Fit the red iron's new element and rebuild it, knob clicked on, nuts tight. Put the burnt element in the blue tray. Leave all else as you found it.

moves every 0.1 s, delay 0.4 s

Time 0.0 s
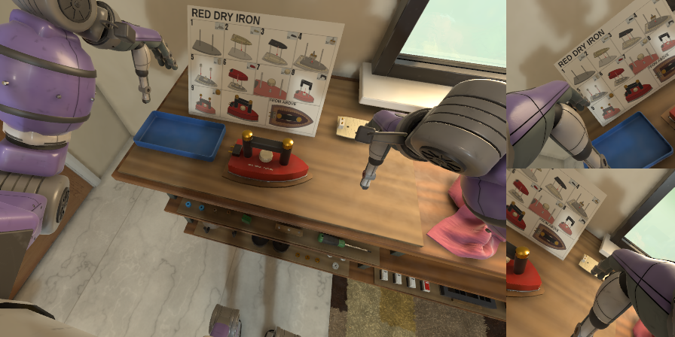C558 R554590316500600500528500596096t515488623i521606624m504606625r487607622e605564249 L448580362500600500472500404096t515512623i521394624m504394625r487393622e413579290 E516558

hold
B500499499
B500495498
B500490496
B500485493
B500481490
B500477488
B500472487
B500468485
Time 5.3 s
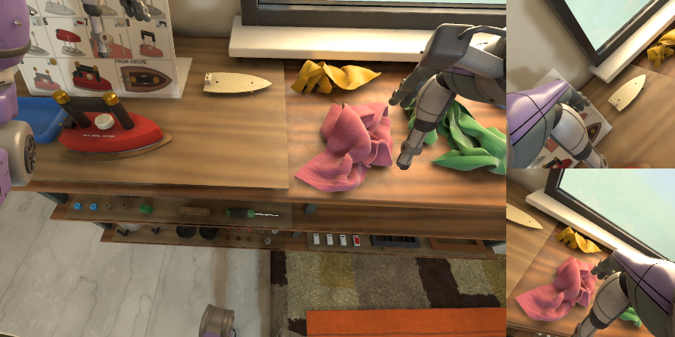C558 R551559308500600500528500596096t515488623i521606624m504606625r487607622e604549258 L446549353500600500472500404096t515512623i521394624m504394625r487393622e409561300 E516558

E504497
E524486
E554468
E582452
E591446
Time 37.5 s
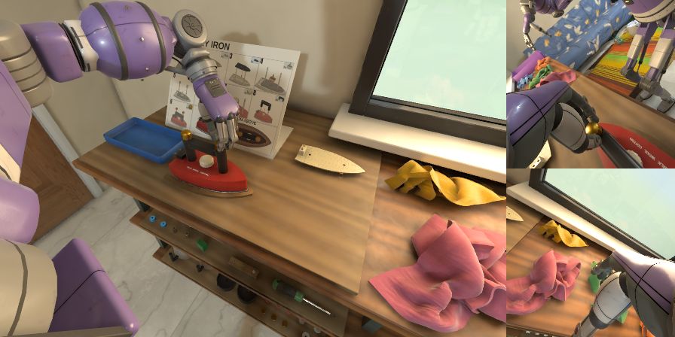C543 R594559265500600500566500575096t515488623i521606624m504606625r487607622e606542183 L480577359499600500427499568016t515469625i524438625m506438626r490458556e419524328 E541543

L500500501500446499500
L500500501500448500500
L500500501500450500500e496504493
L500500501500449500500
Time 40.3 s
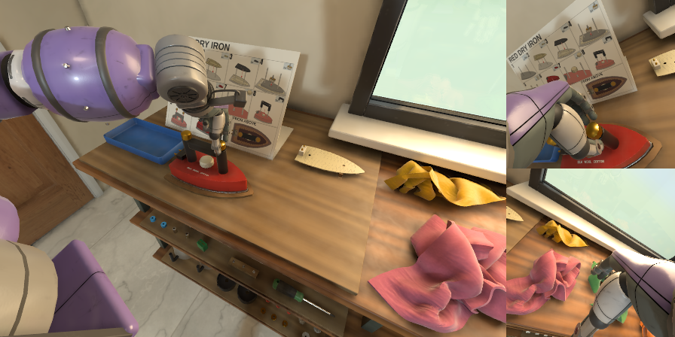C543 R594560265500600500566500575096t515488623i521606624m504606625r487607622e606542183 L480577359498600499480499402033t515478624i524430625m506429626r490459564e404529317 E541543

L500500500500550499500
L501499501500552499500
L501499501499554499500
L501499500499557499500e531485530
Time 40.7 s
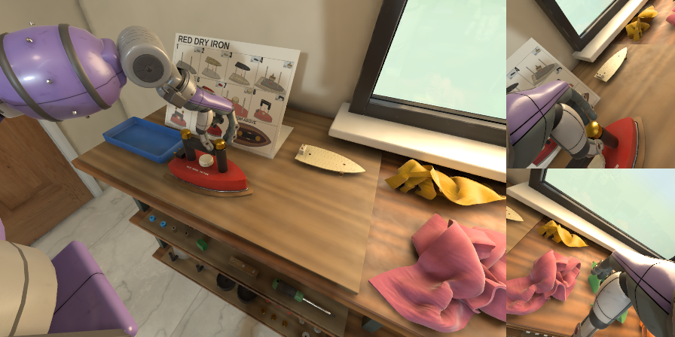C543 R594559265500600500566500575096t515488623i521606624m504606625r487607622e606542183 L480576359499600500417499444033t515477624i524430625m506429626r490460566e396533309 E541543

Re500497498 L500500500500557500500e537481532
L501500500500559500500
L500499501500559501500
L500500500500559501500
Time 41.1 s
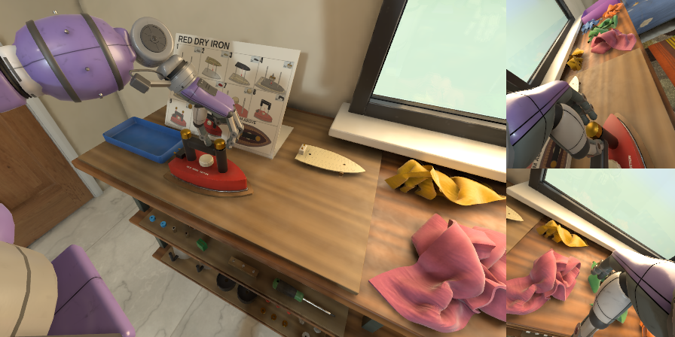C543 R594559265500600500566500575096t515488623i521606624m504606625r487607622e606542183 L480576359500600500401499515033t515477624i524430625m506429626r490460566e402530315 E541543

L500500500500558501500t500499500i500501500m500502499e547488521
L500500500500558501500t500495500i500504500m500506499
L500499500500556501500m500505500
L500501500500539501500t500496500i500504500m500504500e524494507
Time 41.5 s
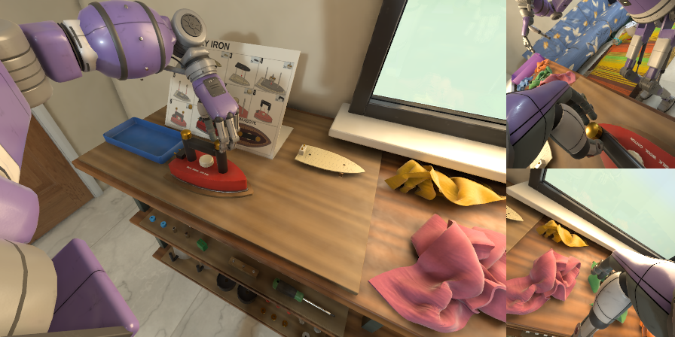C543 R594559265500600500566500575096t515488623i521606624m504606625r487607622e606541183 L480576359501600501445500583033t515477624i524430625m506429626r490460566e419524327 E541543

Re500504500 L500500500500517501500t500496500i500504500m500504500
Lt500496500i500504500m500505500
L499500500500499501500t500496500i500504500
L500500500t500501500i500504500m500499500
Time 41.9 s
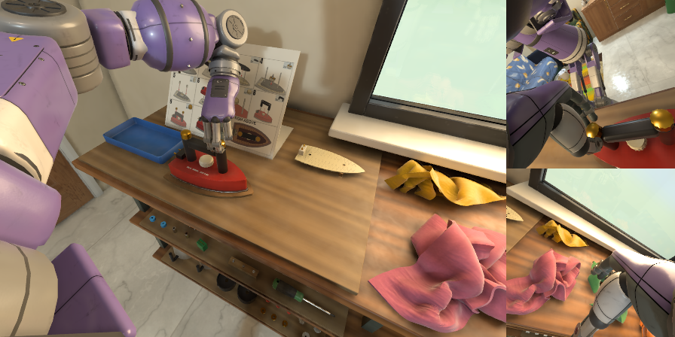C543 R594559265500600500566500575096t515488623i521606624m504606625r487607622e606541183 L480576359502600500521500598025t515473624i524433625m506434625r490460566e435521334 E541543

Li500505500m500499500
L500500500500498500500t500495499i500501500m500503499
L500500500500481500500t501488497i499502499m500506498r500500498
L500501501501459500500t501489498i499502499r500500497
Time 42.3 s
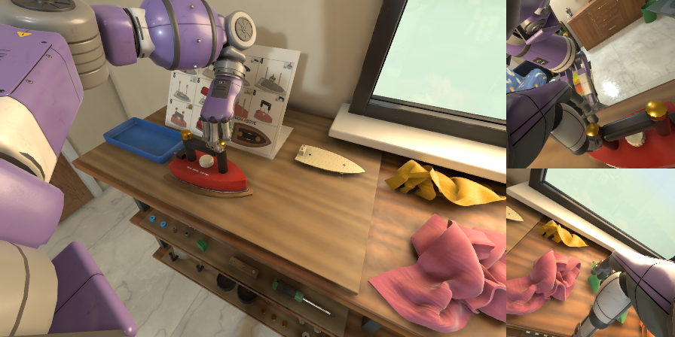C543 R594559265500600500566500575096t515488623i521606624m504606625r487607622e606542183 L480576359501600500526500596020t515472625i524437625m506437626r490460566e438519335 E541543

L500501500500445500500t501489497i499505498
L499500500500442500500t501489497i499506498m500506498r500500497e458505482
L499500500500440500500t501487497i499507498m500507498r500500497
L500500500500441499500t502485496m500508497
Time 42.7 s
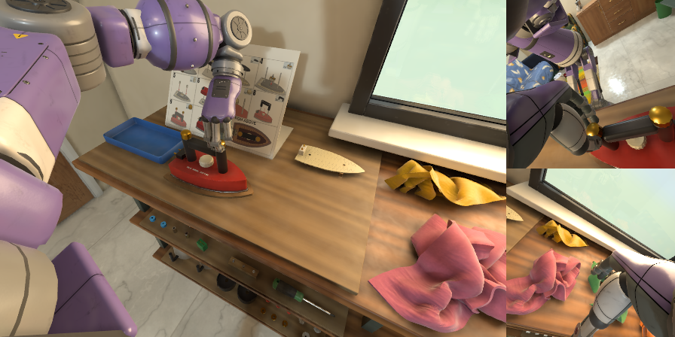C543 R594559265500600500566500575096t515488623i521606624m504606625r487607622e605542183 L480576359500600500509500600018t515471624i524438625m506438625r490460565e436520334 E541543

L500500500500442499500t503484495i498508497m499509496r500500497
L500500500500441499500t503483495
L500500500500442499500m499509496r500499497
L500500500501443499500
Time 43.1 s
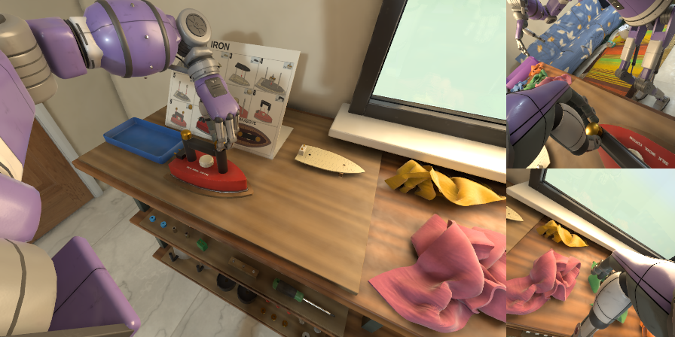C543 R594559265500600500566500575096t515488623i521606624m504606625r487607622e606542183 L480576359499600501434499575017t514470624i524438625m507438625r490460561e420523328 E541543

L500500500501446499500
L500500500501448499500r500499499
L500500500500449500500
L500500500500449500500
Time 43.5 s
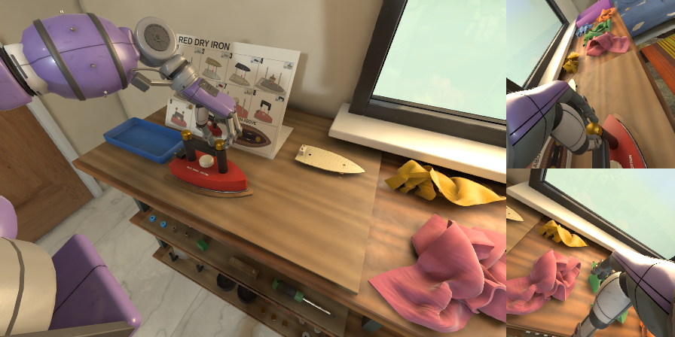C543 R594559265500600500566500575096t515488623i521606624m504606625r487607622e606542183 L481576359499600500400499502017t515470624i523438625m506438625r490459558e403530316 E541543

L500500500501449500500r500499499
L500500500501445500500
L500500501500444500500
L500500501500441501500
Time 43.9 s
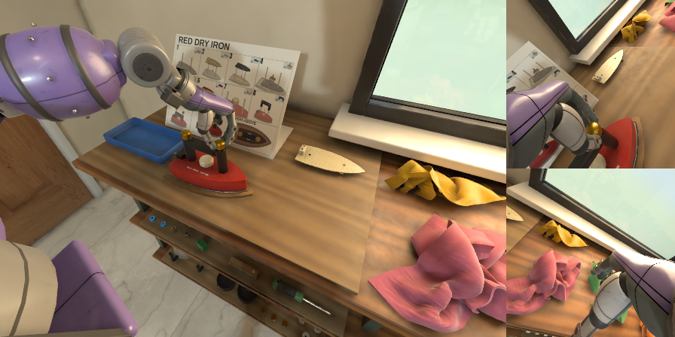C543 R594559265500600500566500575096t515488623i521606624m504606625r487607622e606542183 L481576359499600499425499434017t515470624i523438625m506438625r490458557e396533309 E541543

Re500501500 L500500500500441501500e546481537
L500500500501442501500t500483495m500508497
L499499500500441502500e552481530
L500500500499441502500
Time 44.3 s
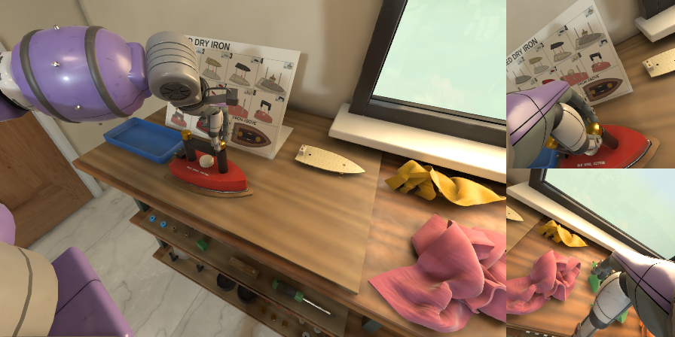C543 R594559265500600500566500575096t515488623i521606624m504606625r487607622e606542184 L480576360501600499493499400017t516470624i523438625m506439625r490457556e402530315 E541543

L500500500500447502500e542486517
L500500500500467502500
hold
hold
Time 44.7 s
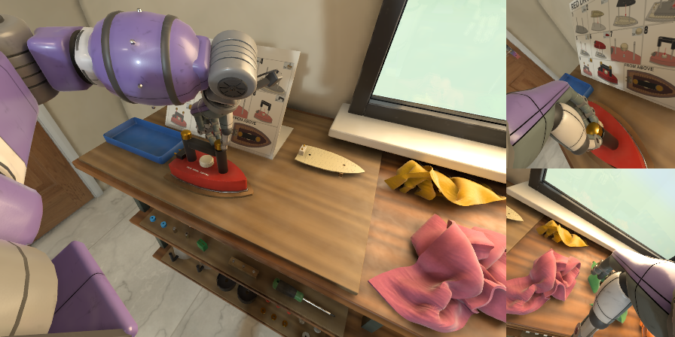C543 R594560265500600500566500575096t515488623i521606624m504606625r487607622e606543184 L480577360501600499569499428017t516470624i523438625m506439625r490457556e421523329 E541543

hold
L500498500
L500496500e499495499
L500496500
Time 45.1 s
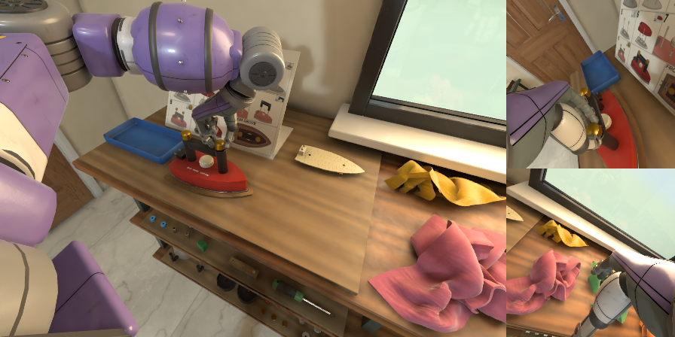C543 R594560265500600500566500575096t515488623i521606624m504606625r487607622e606543183 L480577360500600500592500460017t515470624i523438625m506439625r490457556e432520333 E541543

Lt499483495
hold
hold
hold
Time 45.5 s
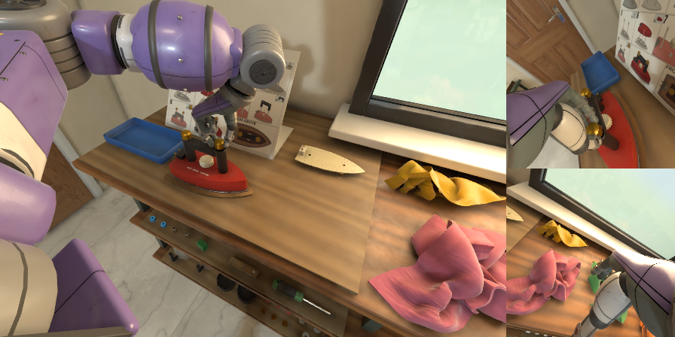C543 R594559265500600500566500575096t515488623i521606624m504606625r487607622e606542183 L480576359500600500592500460017t515470624i523438625m506439625r490457556e432519333 E541543

L500493500t501483495i499507498e500494499
L500487500500504500500e497489497
L500489500500523500500e485493493
L499496499500544500500e468504487
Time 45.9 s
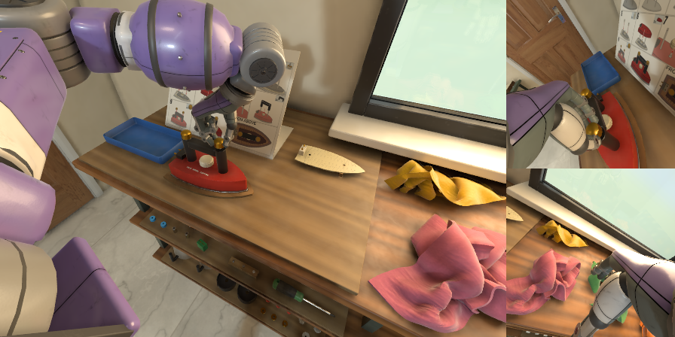C543 R594559265500600500566500575096t515488623i521606624m504606625r487607622e606542183 L480575359500600500592500460017t514470624i523438625m506438625r490457556e432518333 E541543

L499500499500556500500
L500499499500556500500
L504491498500542500500
L509485497500526500500
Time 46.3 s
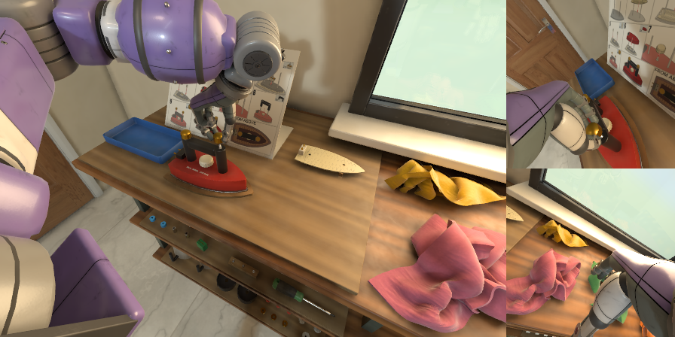C543 R594559265500600500566500575096t515488623i521606624m504606625r487607622e605542184 L480572360500600500581500442017t514470624i523438625m506438625r490457556e430516332 E541543

L516493494500518500500e498505500
L520505492500518500500
L520516491500519500500
L519519492500519500500
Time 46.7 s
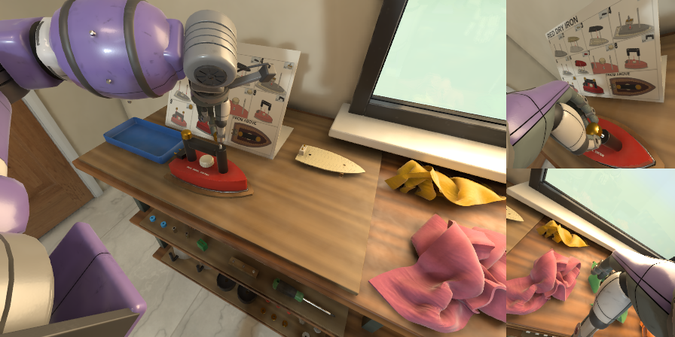C543 R594559265500600500566500575096t515488623i521606624m504606625r487607622e606542183 L481570359499600500527500404017t514470624i523438625m506438625r490457556e414522324 E541543

L518522492500519500500
L517523492499519501500
L517523493499520501500
L515523494500519500500
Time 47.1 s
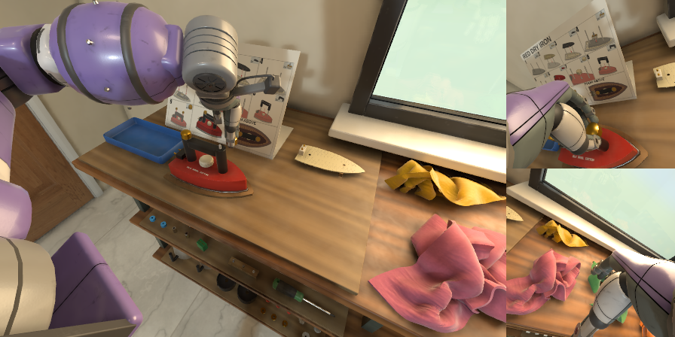C543 R594559265500600500566500575096t515488623i521606624m504606625r487607622e606542183 L489572356499600500501500400017t514470624i523438625m506438625r490457556e414524325 E541543

L514524493500519500500
L514525493500519500500
L514525494500520500500
L512525495500519500500
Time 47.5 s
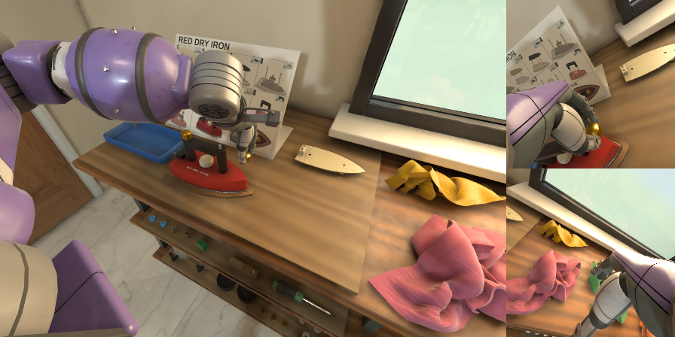C543 R594559265500600500566500575096t515488623i521606624m504606625r487607622e606542184 L496582353497600500473499404017t514470624i523438625m506438625r490457556e415525325 E541543

L511526495499519500500e504502503
L510526496499519500500
L508525497500517500500
L505522498500513500500
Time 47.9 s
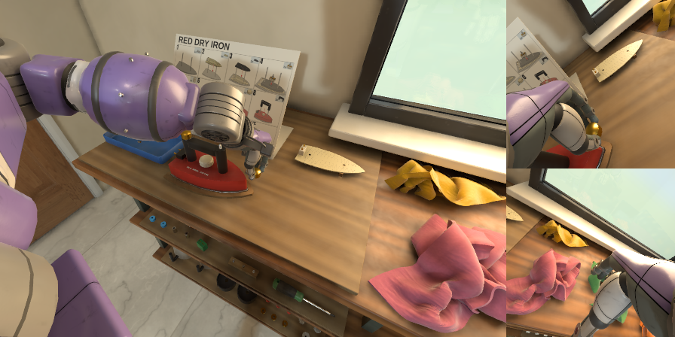C543 R594559265500600500566500575096t515488623i521606624m504606625r487607622e606542184 L502592350496600501448499415017t514470624i523438625m506438625r490457556e416528326 E541543

L503516498500508500500
L501510500
L500505500
L500502500t501487496i500505499m500507497
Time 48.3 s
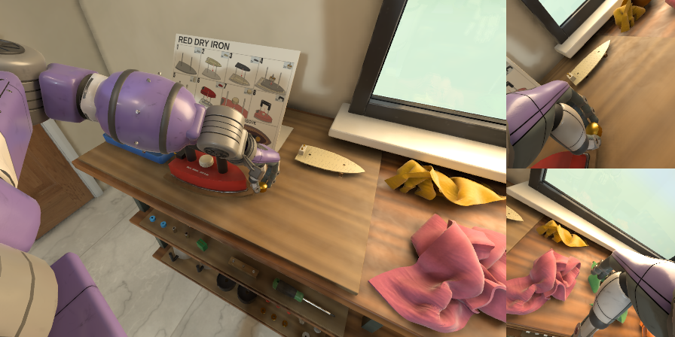C543 R594559265500600500566500575096t515488623i521606624m504606625r487607622e606542184 L506603348495600501428498431017t514470624i523438625m506438625r490457556e418529327 E541543

Lt500496499i500502500m500502499
Lt500501500i500499500m500499500
L500500500t500501500i499499500m500499500
Lt500502500i499498500m500498500
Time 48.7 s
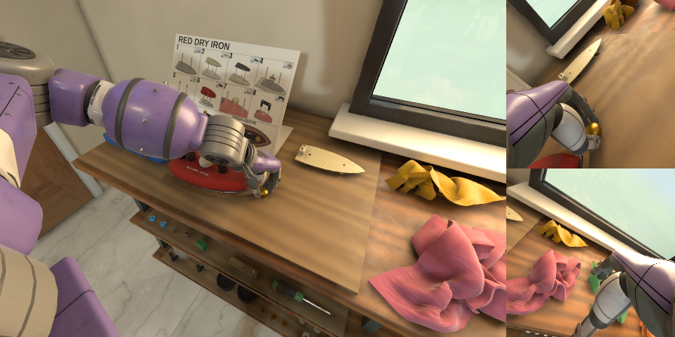C543 R594559265500600500566500575096t515488623i521606624m504606625r487607622e606542184 L506606348495600502425498434017t514470624i523438625m506438625r490457556e419530328 E541543

Lt500502500i500498500m500498500
Lt500505500i500494500m500493500r500501502
Lt501506500i500493500m500493500r500501505
Li500494500r500501505
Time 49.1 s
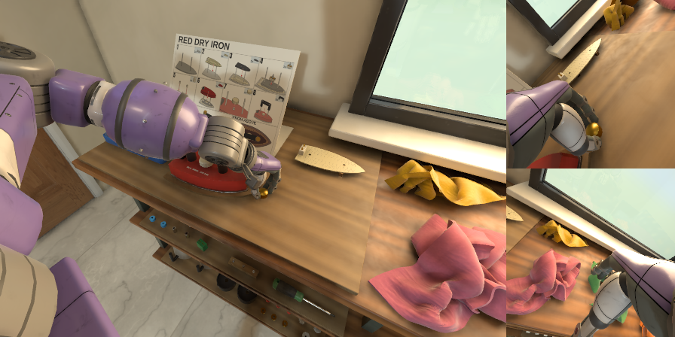C543 R594559265500600500566500575096t515488623i521606624m504606625r487607622e606542184 L506606348496600501425498434020t514472624i524437625m506436626r490457556e419530328 E541543

Lt501502500r500501506
Lr500501505
Lr500501504
Lr500501503
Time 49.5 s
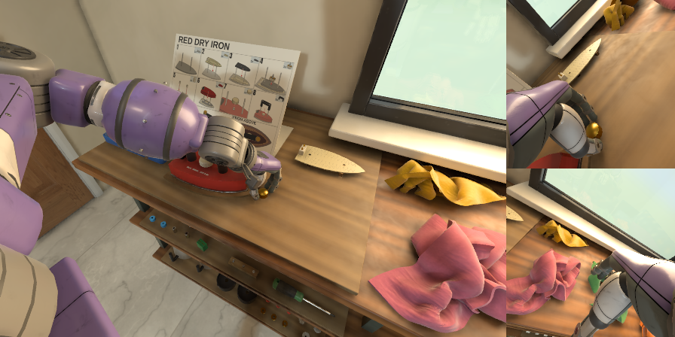C543 R594559265500600500566500575096t515488623i521606624m504606625r487607622e606542184 L506606348496600501425498434032t514477624i523430625m506430626r490458559e419530328 E541543

hold
Lr500500501
hold
hold
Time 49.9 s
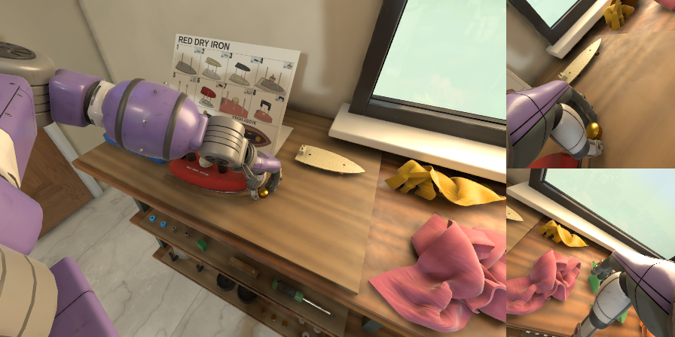C543 R594559265500600500566500575096t515488623i521606624m504606625r487607622e606542184 L506606348496600501425498434035t515478624i523429625m506429626r490460565e419530328 E541543

L499481500
L498461501
L491449504
L482449508499500499500
L472451513
L465457517
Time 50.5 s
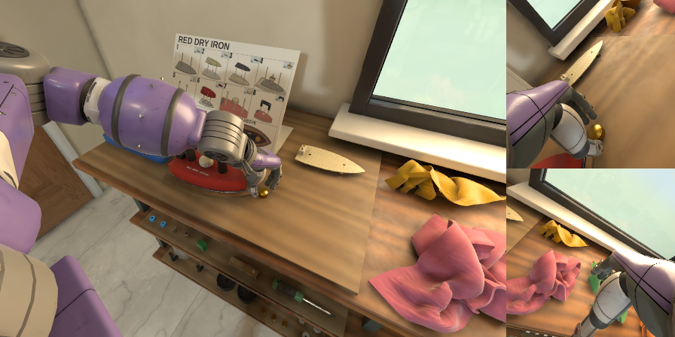C543 R594559265500600500566500575096t515488623i521606624m504606625r487607622e606542183 L506601348496600501425498434035t515478624i523429625m506429626r490460566e418530327 E541543

L459462520500500499500
L456469521
L452474523
L450479524499500500500
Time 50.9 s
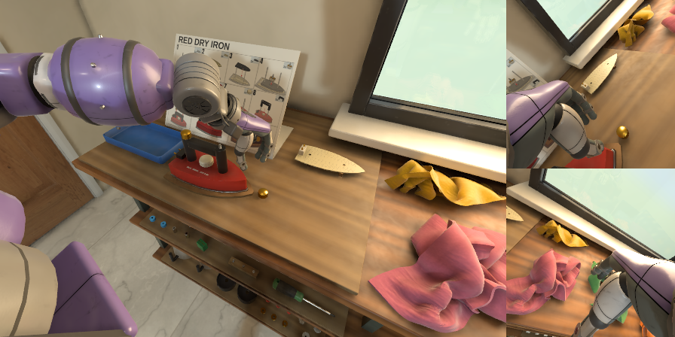C543 R594559265500600500566500575096t515488623i521606624m504606625r487607622e606542183 L497581352497600501425498434035t515478624i523428625m506428626r490460566e408528321 E541543

L448486524499500499500
L449493524e489511483
L459504519e492511487
L473512513
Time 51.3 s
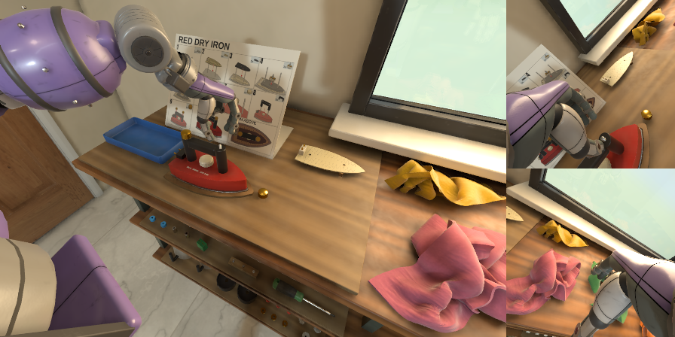C543 R594559265500600500566500575096t515488623i521606624m504606625r487607622e606542183 L479569361498600501425499434035t515478624i523428625m506429626r490460566e398532310 E541543

L487511506
L495505503
hold
hold
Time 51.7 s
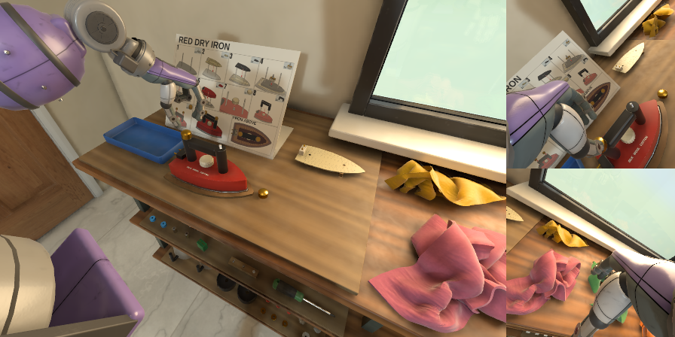C543 R594559265500600500566500575096t515488623i521606624m504606625r487607622e606542183 L461567370500600500425500434035t515478624i523428625m506428626r490460566e393536303 E541543

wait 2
L501500499
hold
L501500500
hold
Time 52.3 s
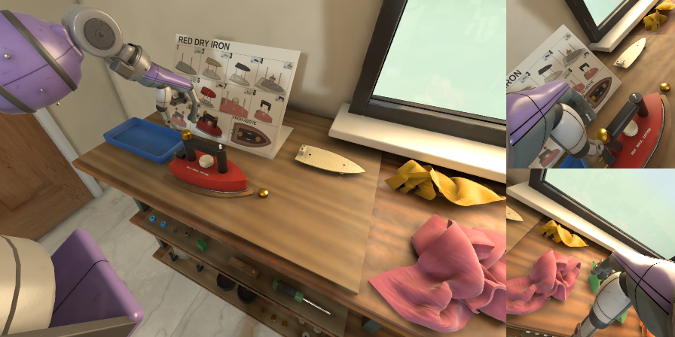C543 R594559265500600500566500575096t515488623i521606624m504606625r487607622e606542184 L458569371499600500425500434035t515478624i523428625m506428626r490460566e392537302 E541543

hold
hold
L499510500500500499500
L499519500
L499521500
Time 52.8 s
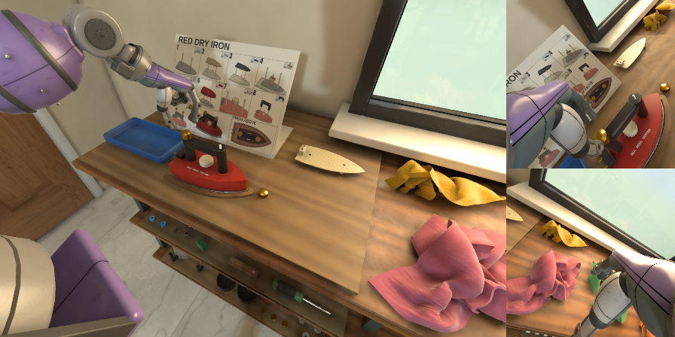C543 R594559265500600500566500575096t515488623i521606624m504606625r487607622e606542184 L459569371499600500425500434035t515478624i523428625m506428626r490460566e392537302 E541543

L500515500500503500500
L500508500500520500500
L500503500500539500500
L500501501500550500500
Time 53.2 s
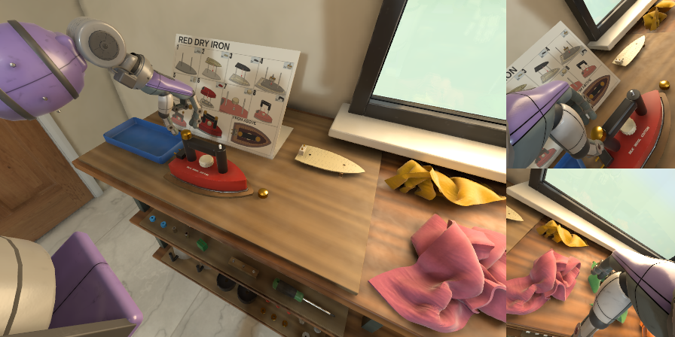C543 R594559265500600500566500575096t515488623i521606624m504606625r487607622e606542184 L459574371500600500425500434035t515478624i523428625m506428626r490460566e391537301 E541543

L500500500500553500500
L500499500500553500500
L500499500500553500500
L501500500500554500500
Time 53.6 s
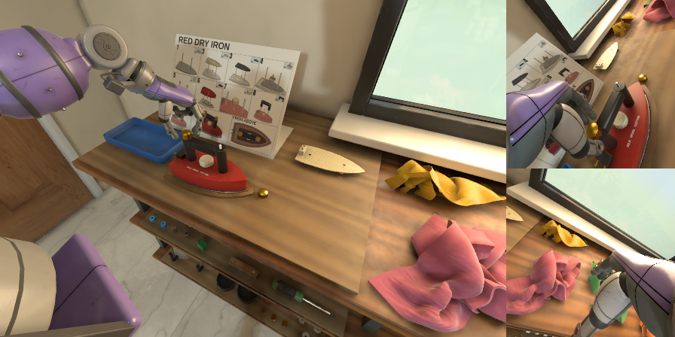C543 R594559265500600500566500575096t515488623i521606624m504606625r487607622e606542184 L459577371500600500407500464035t515478624i523428625m506428626r490460566e393536304 E541543

Re500501500 L501500500500553500500e542481533
L500500500500553501500
L499499501501552501500t500497500i500503500m500503500
L500501500500553501500t500495500i500505500m500505500
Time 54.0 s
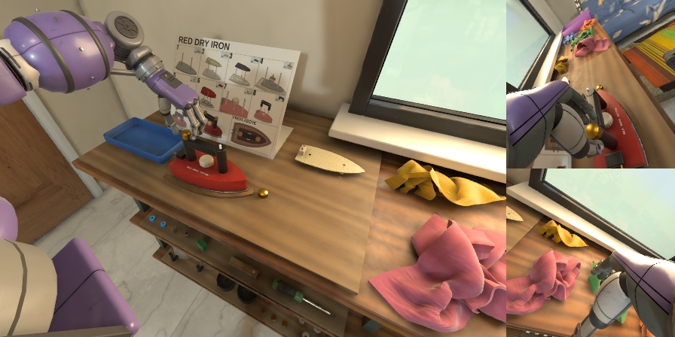C543 R594559265500600500566500575096t515488623i521606624m504606625r487607622e606542184 L458577371500600500407500537035t515478624i523428625m506428626r490460566e403530317 E541543

L500500500500550501500t500495500i500505500m500505500e534492515
L500500500500531502500t500495500i500505500m500506500
L499500500500513502500t500495500i500505500m500506500
Lt500501500i500505500m500506500
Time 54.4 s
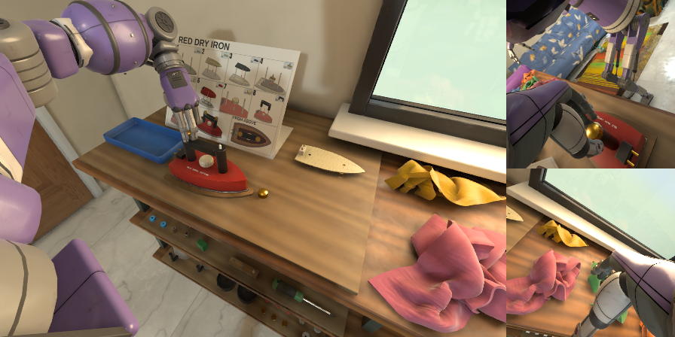C543 R594559265500600500566500575096t515488623i521606624m504606625r487607622e606543184 L459577371501600500458500591032t515477624i524430625m506430626r490460566e420524328 E541543

Lt500501500i500505500m500506500
Li500505500m500501500
Lt501493499i500502500m500502499
L500500501501498500500t501484496i499504498m500505497r500500498
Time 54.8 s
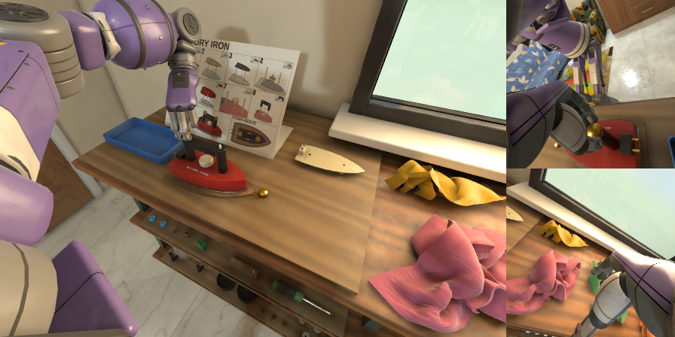C543 R594559265500600500566500575096t515488623i521606624m504606625r487607622e606543184 L459577371500600500494500600021t515473625i524436625m506437626r490460566e429522332 E541543

L500500501501487500500t502478494i499507497m500509496r500500497
L500500500500476500500t501484495m500508496
L500500499499480500500t502484496r500500497
Li498508498m500509497r500500497
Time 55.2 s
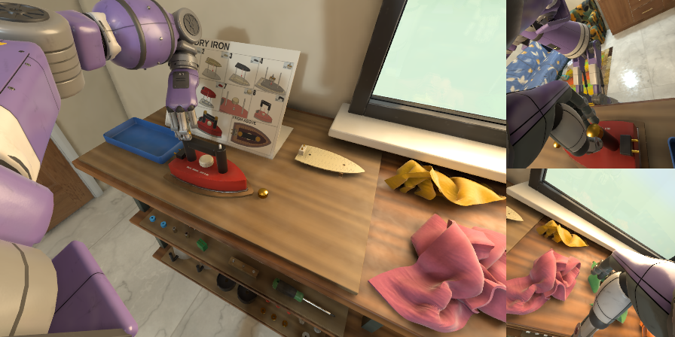C543 R594559265500600500566500575096t515488623i521606624m504606625r487607622e606543184 L458577371500600500493500600020t515473625i524439626m506439626r490460566e429522332 E541543

Li498507498
Lr500500497
L500500500501498499500t504483495
L500500500501487500500r500499497
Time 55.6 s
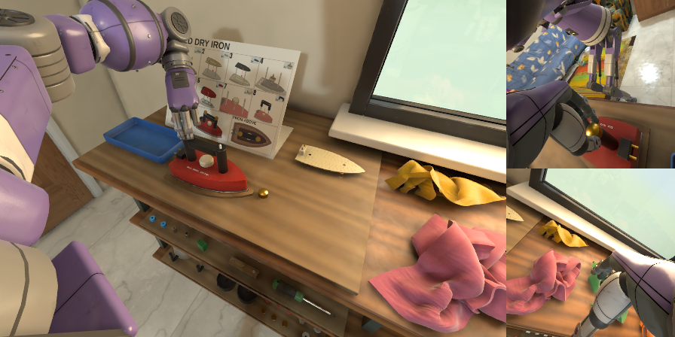C543 R594559265500600500566500575096t515488623i521606624m504606625r487607622e606543184 L459577371500600500470500595017t513471624i524440625m506439625r490460562e426523331 E541543

L500500500500476500500t505482495m499509496
L500500500500481500500t505483495m499508496r500499498
L500500500500492500500t505482495m499509496r500499498
hold
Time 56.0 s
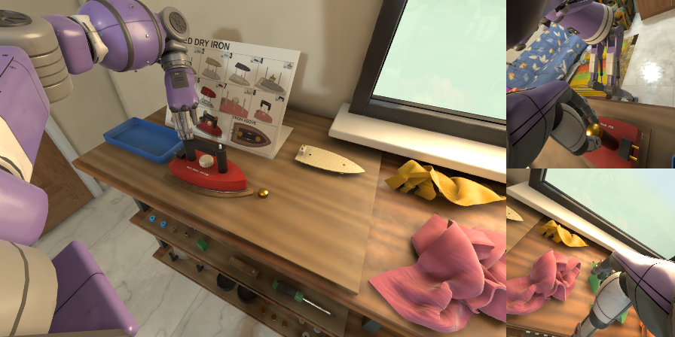C543 R594559265500600500566500575096t515488623i521606624m504606625r487607622e606543184 L459577371500600500467500594017t513472624i524440625m507439626r490460559e425523331 E541543

Lt504483496m500508497r500499499
hold
Lt503483495
hold
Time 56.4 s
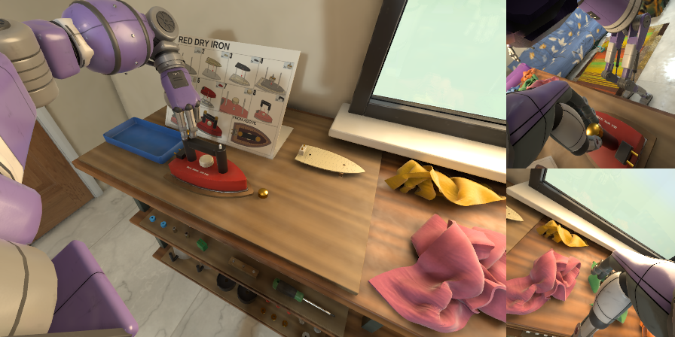C543 R594559265500600500566500575096t515488623i521606624m504606625r487607622e606543184 L459577371500600500448500585017t515472625i524440625m506440625r490458556e420524328 E541543

L499501500
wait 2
L499500499500486500500t504481494i499509497m499510496
L499500499500475500500t504478493i498510496m499511495
L499500500500480499500t504477492
hold
L500500500500498500500
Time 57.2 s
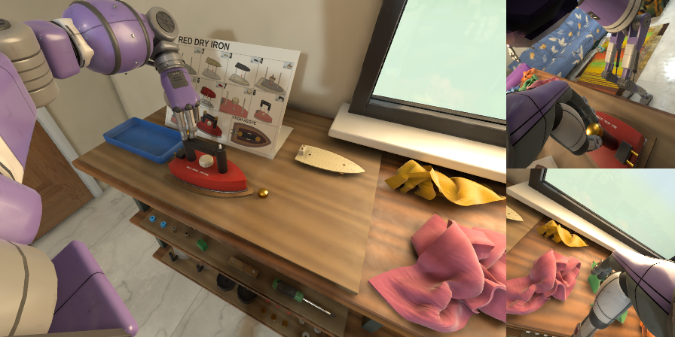C543 R594559265500600500566500575096t515488623i521606624m504606625r487607622e606543184 L459577371500600500447500585017t515471625i524439625m506440626r490457556e420524328 E541543

hold
Lt504485496i499508498m500508497r500499500
L499500499500497500500i499507498
L499500500500479500500t504484495i499508497m500509496
